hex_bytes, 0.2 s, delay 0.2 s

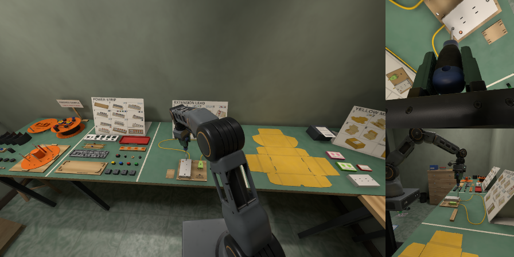R -42 538 504, 15 98 -10, -53 0 -85, 31. Base. Camera 745, 0 66 76, 100 0 0

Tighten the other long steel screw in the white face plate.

7F67FE8038FD7EA294C46800800800
